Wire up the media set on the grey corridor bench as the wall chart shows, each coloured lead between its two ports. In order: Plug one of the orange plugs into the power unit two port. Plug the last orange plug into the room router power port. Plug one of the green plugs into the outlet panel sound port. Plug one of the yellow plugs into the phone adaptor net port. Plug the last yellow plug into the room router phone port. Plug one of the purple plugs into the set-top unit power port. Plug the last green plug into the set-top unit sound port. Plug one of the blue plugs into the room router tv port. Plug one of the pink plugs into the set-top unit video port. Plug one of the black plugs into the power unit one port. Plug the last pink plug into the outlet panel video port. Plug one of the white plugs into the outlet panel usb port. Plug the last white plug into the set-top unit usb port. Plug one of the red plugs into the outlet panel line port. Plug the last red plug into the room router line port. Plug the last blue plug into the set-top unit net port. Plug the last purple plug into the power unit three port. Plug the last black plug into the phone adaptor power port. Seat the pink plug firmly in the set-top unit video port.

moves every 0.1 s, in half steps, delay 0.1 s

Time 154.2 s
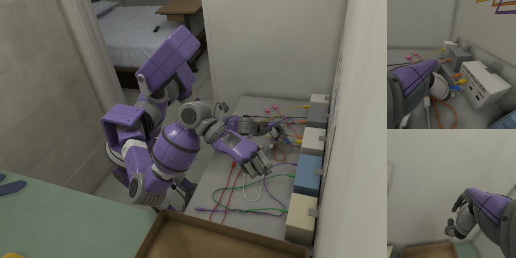C538 R518640376540589477554457428010t517529607i518565608m507543574r490541566e437666394 L569734505563573473458503409003t518466625i516441625m507455563r490457556e486736546

L519526490
L513518495
hold
hold
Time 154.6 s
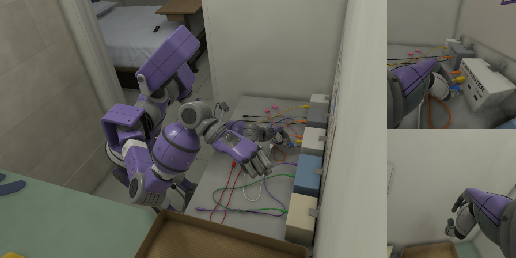C538 R518640376540589477554457428010t517529607i518565608m507543574r490541566e437666394 L571738504564573476462503408003t518466625i516441625m507455563r490457556e486735544

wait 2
L509502496500502500500
L517502493500504500500
L520502491501506497500
L517502493
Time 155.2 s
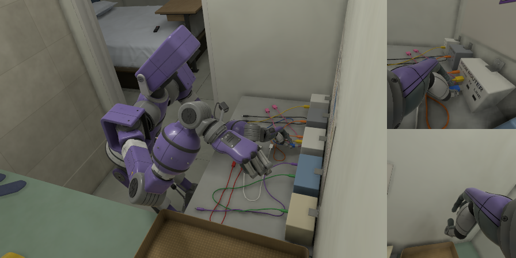C538 R518640376540589477554457428010t517529607i518565608m507543574r490541566e437666394 L573738503564573475460503408003t518466625i516441625m507455563r490457556e487735544

L509500496
hold
hold
L500500500
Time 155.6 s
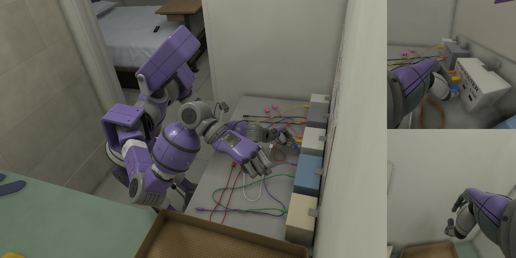C538 R518640376540589477554457428010t517529607i518565608m507543574r490541566e437666394 L575738502564572474459504409003t518466625i516441625m507455563r490457556e488734544

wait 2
L502500499500502500500
L504500498502502499500
L506500498
L506500498
L507500497
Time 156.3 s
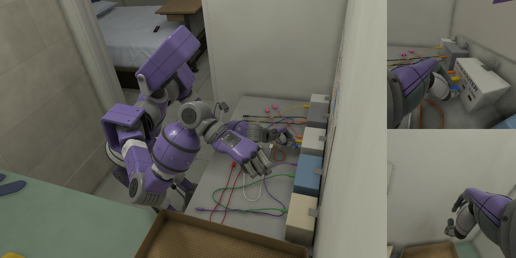C538 R518640376540589477554457428010t517529607i518565608m507543574r490541566e437666394 L576738502564572474458505409003t518466625i516441625m507455563r490457556e488734543

L506500498
L504500498
hold
hold
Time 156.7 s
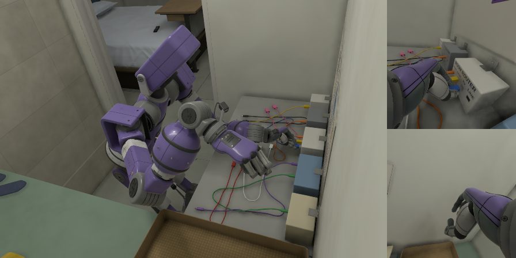C538 R518640376540589477554457428010t517529607i518565608m507543574r490541566e437666394 L577738501564572474458505409003t518466625i516441625m507455563r490457556e489733543

L502500499t500490497i501510497
L504500498t501484494i503515494m500500501
L507500497t501481493i503518493
L508502494t502477491i504522491
L510502493t503474489i505525488
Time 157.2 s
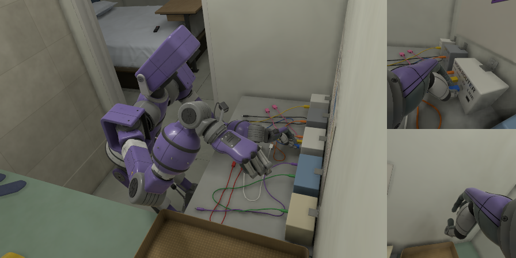C538 R518640376540589477554457428010t517529607i518565608m507543574r490541566e437666394 L578738501564572474458505409002t517465624i516441625m507455563r490457556e489733542

L510502493t504471487i506529486m500500499
L509500492t504468484i507532483
L511500491t505465482i508535481e512492497
L512502488e516490502
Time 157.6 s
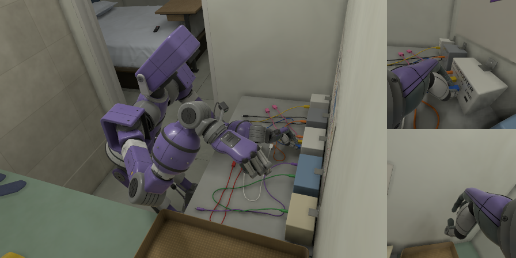C538 R518640376540589477554457428010t517529607i518565608m507543574r490541566e437666394 L579738500564572474458505409001t517464624i516441625m507455563r490457556e490732542

L514502487i508535480e519490503
L517502488t505467483e518488501
L517502488e518488501
L511502489
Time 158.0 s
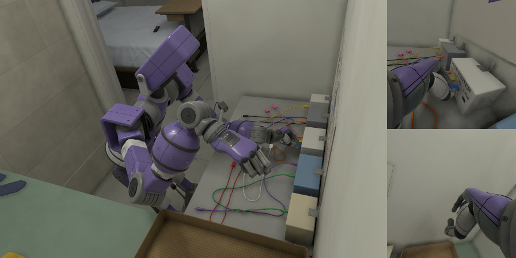C538 R518640376540589477554457428010t517529607i518565608m507543574r490541566e437665394 L580738500564573475459505409001t517463623i516440625m507455562r490457556e493730543

Lt503466482
hold
hold
L504502498
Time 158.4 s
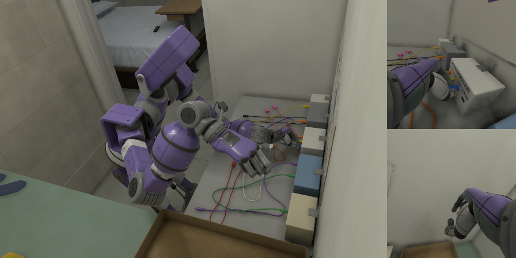C538 R517640376540589477554457428010t517529607i518565608m507543574r490541566e437666394 L580738500564573475459505409000t516463623i516440625m507455562r490457556e494730543

L498502505
L496502506
hold
Lt501471487i506529486
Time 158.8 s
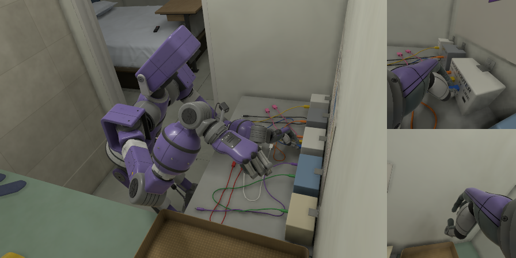C538 R518640376540589477554457428010t517529607i518565608m507543574r490541566e437666394 L580738500564572474458505410001t518464624i516441625m507455562r490457556e493731544

L500500500t500479492i504521492
Lt500493498i501507498
Lt500500499i499500500
Lt500501500i499499500
Lt500501500i500499500
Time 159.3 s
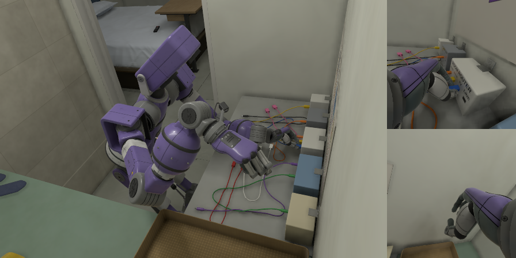C538 R518640376540589477554457428010t517529607i518565608m507543574r490541566e437666394 L580738500564572474458505409004t518466624i515439626m507455562r490457556e493731544

Lt500501500i500498500
Lt500501499
Li499499499
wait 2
Li500499500
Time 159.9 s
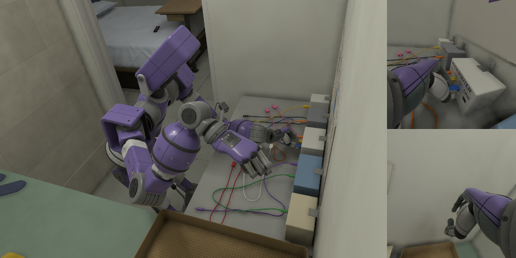C538 R518640376540589477554457428010t517529607i518565608m507543574r490541566e437666394 L580738500564572474458505409006t518467623i515438625m507455562r490457556e493731544

hold
Li500498500
L500498500
L493476503
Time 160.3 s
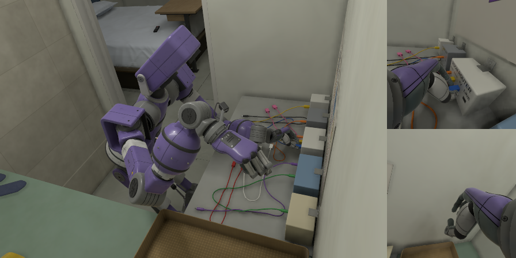C538 R518640376540589477554457428010t517529607i518565608m507543574r490541566e437666394 L579738500564572474458505409007t518467623i515437624m507455562r490457556e493731544

L482454510500502500500
L466444521504512498500t499502501i500501501m500501504r500501504
L455452532509520496500t498502501m500501506r500501505e494512557
L460466554517524495500m500501509r500501505e493510581
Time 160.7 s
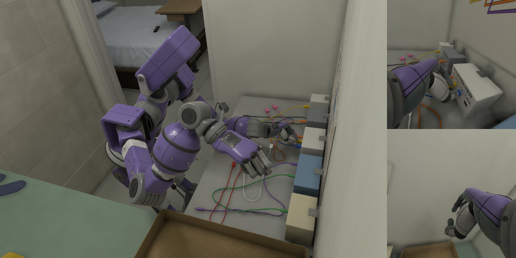C538 R518640376540589477554457428010t517529607i518565608m507543574r490541566e437666394 L574729503563572472453506412008t517468624i515436625m507456564r490458557e492732550

L472482571527522497500t498505501i500497500r500501505e494506592
L483492577532520499500t499507500i500494500m499500505r500501505e495498589
L487496577535516500500r500501504e496492587
L490498569534514503500m500500502r500501503e501486574
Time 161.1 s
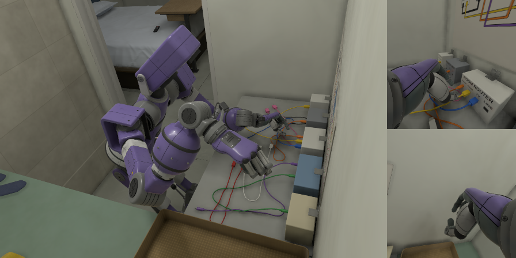C538 R518640376540589477554457428010t517529607i518565608m507543574r490541566e437665394 L569726517560576476441523423015t515474624i516432626m506456572r490459564e491732568

L493498564535510507500e504482566
L495498561536508508500m500500501
L495498561534508509500
L495500559535508511500
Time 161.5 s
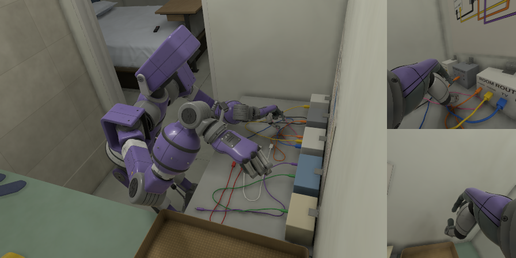C538 R518640376540589477554457428010t517529607i518565608m507543574r490541566e437665394 L567726531556583492434538436018t515476624i516430626m506456574r490460566e492728581

L496500558536508513500
L498502555536506513500
L498502555534506514500
L497502554534506514500e506468545
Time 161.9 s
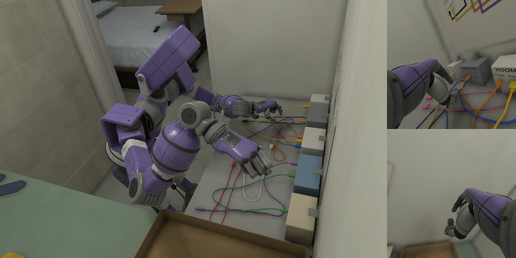C538 R518640376540589477554457428010t517529607i518565608m507543574r490541566e437665394 L566726544548587511427547450018t515476624i516430626m506456574r490460566e492723590

L497502554534506514500
L497504554533504516500
L499504553533504516500
L499506553532504519500
